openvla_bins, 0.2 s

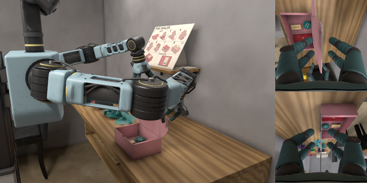R 125 109 958, -24 71 66, -88 12 -45, 29, tips 19 -23 131, 19 23 131, -19 23 131, -19 -23 131. L 38 -22 1088, 21 92 34, 86 -34 39, 34, tips 19 25 131, 19 -25 131, -19 -24 131, -19 25 131. Base. Camera 528, 0 -97 -24

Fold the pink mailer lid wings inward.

127 133 133 128 128 128 68 128 128 128 128 128 128 128 128 128 128 128 128 129 136 131 128 128 128 60 128 126 128 128 132 127 128 131 127 128 125 127 128 128 128
